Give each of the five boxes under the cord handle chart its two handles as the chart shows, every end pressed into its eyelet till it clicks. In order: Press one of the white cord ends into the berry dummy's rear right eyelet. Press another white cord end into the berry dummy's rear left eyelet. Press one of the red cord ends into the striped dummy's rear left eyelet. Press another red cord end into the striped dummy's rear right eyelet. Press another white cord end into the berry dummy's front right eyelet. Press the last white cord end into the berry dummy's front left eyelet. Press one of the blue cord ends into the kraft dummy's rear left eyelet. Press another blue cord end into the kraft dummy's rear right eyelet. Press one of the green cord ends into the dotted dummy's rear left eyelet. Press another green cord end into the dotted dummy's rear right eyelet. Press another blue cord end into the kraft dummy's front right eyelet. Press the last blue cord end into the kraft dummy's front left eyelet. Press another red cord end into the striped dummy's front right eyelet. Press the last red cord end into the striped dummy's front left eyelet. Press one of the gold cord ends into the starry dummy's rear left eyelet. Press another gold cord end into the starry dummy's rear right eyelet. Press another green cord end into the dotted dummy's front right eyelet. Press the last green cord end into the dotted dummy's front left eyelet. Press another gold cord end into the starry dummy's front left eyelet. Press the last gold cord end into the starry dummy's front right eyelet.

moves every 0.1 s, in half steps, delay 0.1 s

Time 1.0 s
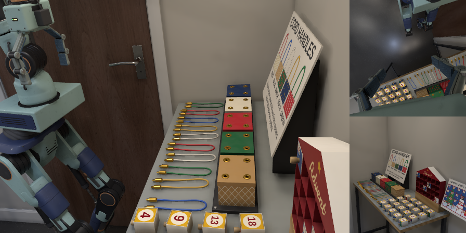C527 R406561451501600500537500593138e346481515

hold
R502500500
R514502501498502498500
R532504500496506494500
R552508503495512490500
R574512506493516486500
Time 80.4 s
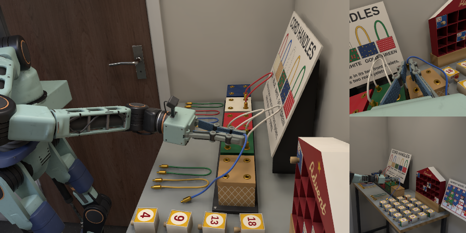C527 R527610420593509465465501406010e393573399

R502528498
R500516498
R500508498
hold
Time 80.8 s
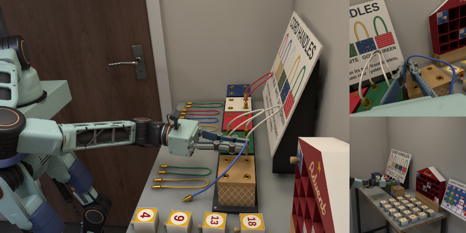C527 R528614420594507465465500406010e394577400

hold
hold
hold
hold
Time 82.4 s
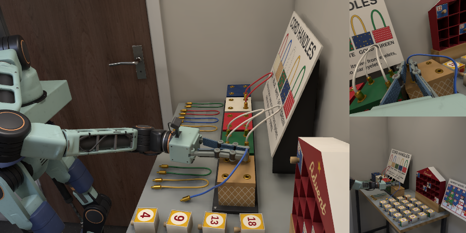C527 R528620420594505465465500406010e396579402

Re506492500
hold
hold
hold
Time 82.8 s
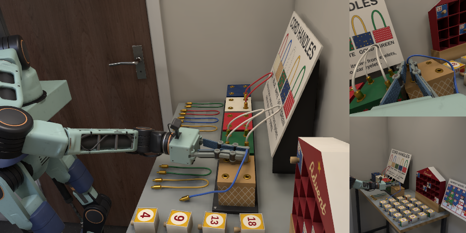C527 R528620420594504465465500406010e397578402

hold
hold
R500514500
R500506500
R500502500
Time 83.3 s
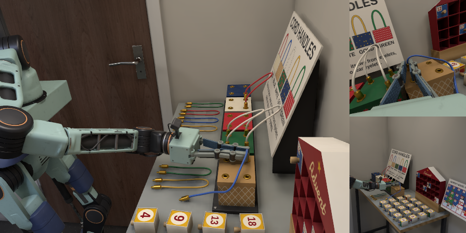C527 R528620420594505465465500406010e397577401

R498498500
hold
hold
hold
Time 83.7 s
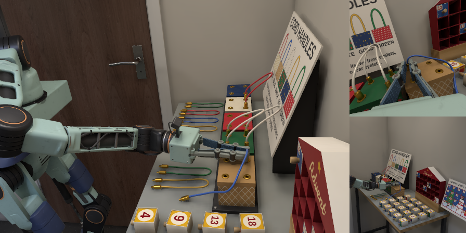C527 R528620420594507465465500406010e397576401

R498502500502500500510
hold
hold
hold
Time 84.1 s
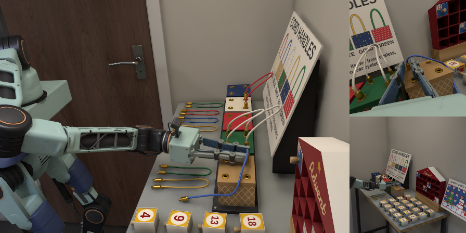C527 R528620420594507465465500406021e396576401

hold
hold
hold
hold
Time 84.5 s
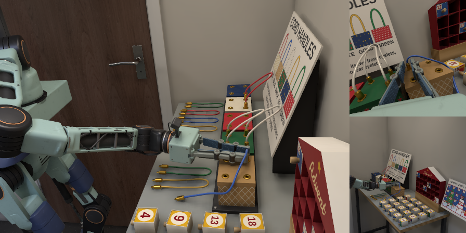C527 R528620420594507465465500406021e396576401

hold
hold
hold
hold
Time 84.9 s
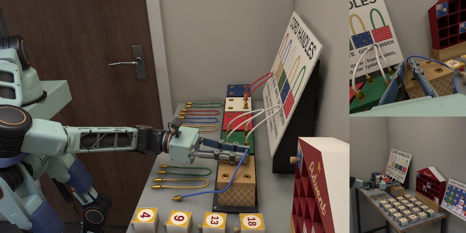C527 R528620420594507465465500406021e396576401

hold
hold
hold
hold
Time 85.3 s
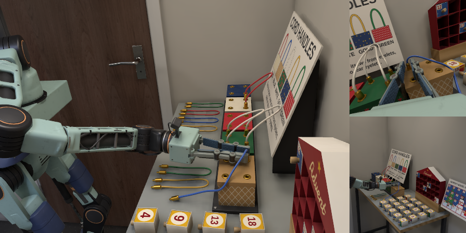C527 R528620420594507465465500406021e396576401

hold
hold
hold
hold
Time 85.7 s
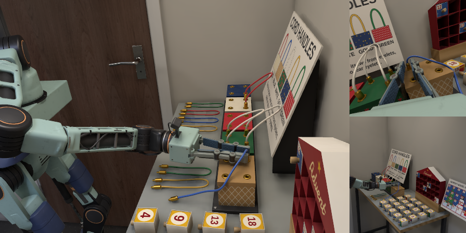C527 R528620420594507465465500406021e396576401

R484496507500500504500
R467492514501502510500
R455486516505508524500
R451484519510514538500
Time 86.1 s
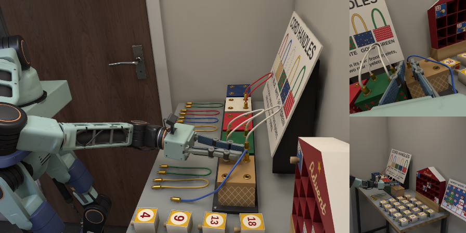C527 R522618422592516463463499407021e394571399

R449484521509516548500
R445486521507518554500
R443492513505516556500
R440496503505512558500
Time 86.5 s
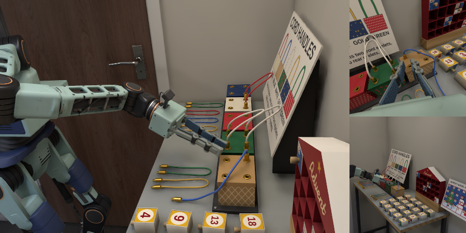C527 R510615426575549455454489412020e399551399

R441500487505506558500
R443506477509500558500
R446512471515494555500e478444503
R450514469519490551500e474462499
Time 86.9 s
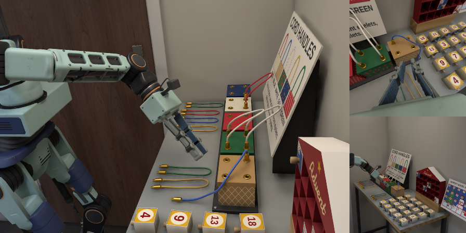C527 R497617422548578459461477411020e397535401

R454518468525488549500e476482495
R458522470529486547500e482502493
R462530472532486544500e498522494
R467534474534488542500e514534497
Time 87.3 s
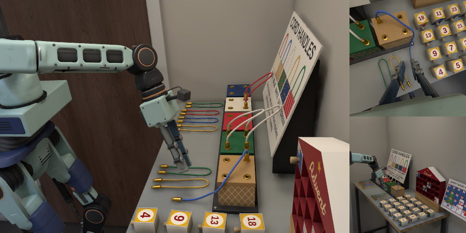C527 R488621415520596480477485404021e394535400

R473532479530492536500e524536501
R479528485522494531500e528534504
R483522489515496523500e528526506
R490516493509498516500
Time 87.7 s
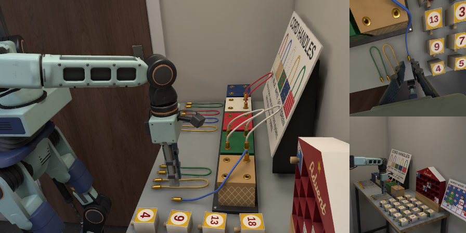C527 R483628412498600499483499401020e399542400

R494508494505498510500
R498504498
R500502500500500502500
R498502500
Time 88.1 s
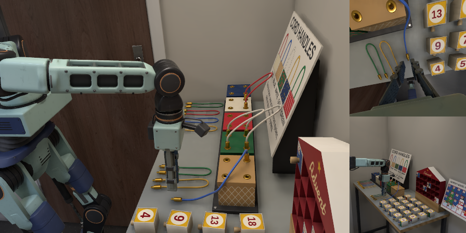C527 R482629411493600501484500401020e401543401

hold
hold
hold
R508510498500502500500
R514522495500506500500
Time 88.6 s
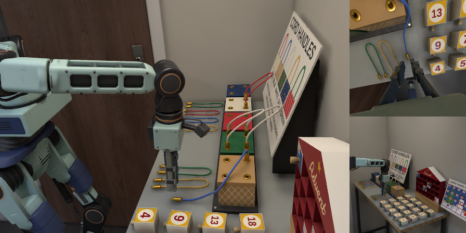C527 R482629411493600501484500401020e402543401

R520534493500508500500
R520538493498506498500
R514538495498506498500
R506534498
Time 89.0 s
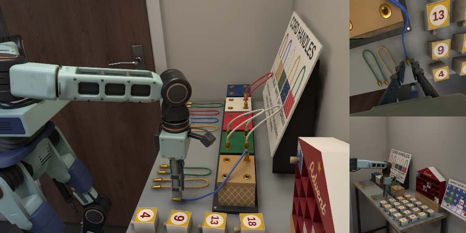C527 R486636410493600501479500402020e406548402

R500524500
R500516502
hold
hold
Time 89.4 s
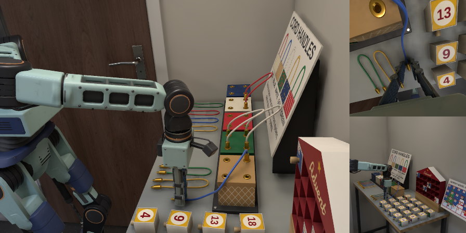C527 R486641410494600501478499402020e406549403

hold
R500504500500500500490
R500504500500500500490
R500504500500500500491
R500502500500500500488
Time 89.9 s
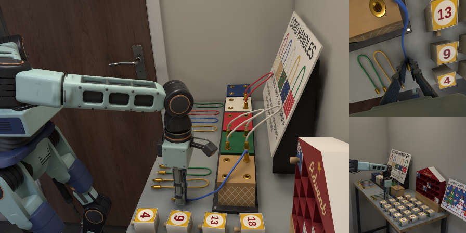C527 R487641410494600501478499402011e406549402

hold
hold
hold
hold
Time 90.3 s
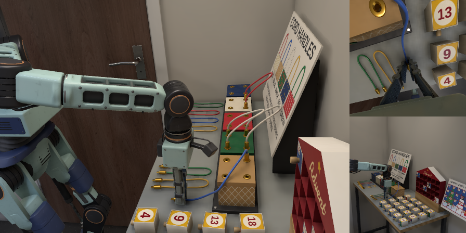C527 R487641410494600501478499402010e406549402

hold
hold
R500484500498500496500
R502464500493502490500e479480491
R502442500481502481500
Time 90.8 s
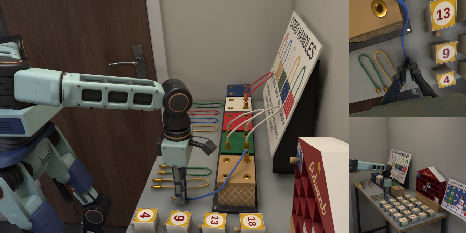C527 R487637410497600498477498403010e404547402

R502434502469504474500
R502428506462508470500
R502426506460510468500e470426506
R504424504460512466500e481436511
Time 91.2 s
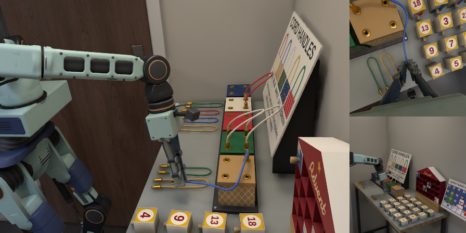C527 R487622411518594471470477407010e396531401

R508424504462514466500e495444516
R518424501466516462500e505454518
R532426498472514457500e511468517
R552434493479510453500e510492507
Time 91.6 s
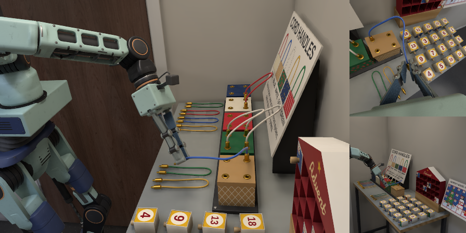C527 R491605411539575446452466419010e395521405

R569450488485504449500e512522497
R581470484491496446500
R583488481497488446500
R581498480501480448500
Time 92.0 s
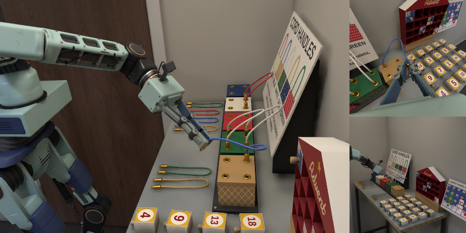C527 R508598408564551442443481420010e396529402

R577508480501474450500
R569524480497470450500
R557540483495468452500
R533554486494474460500
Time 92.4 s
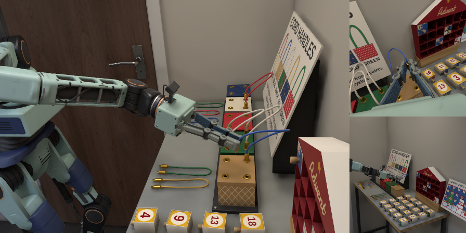C527 R523602404588523457457498410010e390552396

R512560491492482468500
R502552498493488480500
R498540500
R498526498
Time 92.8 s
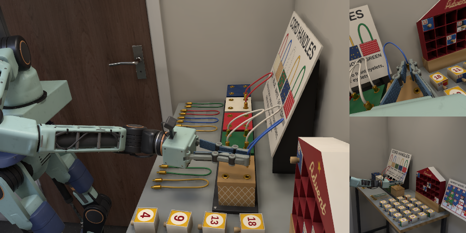C527 R525612403594507466466500406010e385572397

R498516498500502500500
hold
R500502500500500500500
hold
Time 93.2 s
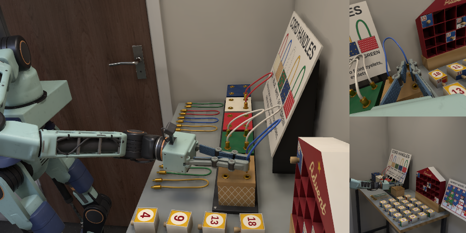C527 R524614403593507465465500406010e385574397

hold
hold
hold
hold
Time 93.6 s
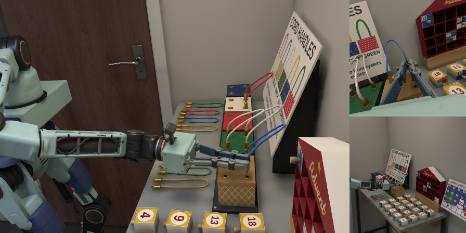C527 R524614403594507465465500406010e385574397

hold
hold
hold
hold
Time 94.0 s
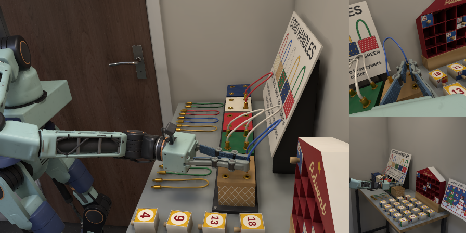C527 R524614403594507465465500406010e385574397

hold
hold
R500504500
R502508500
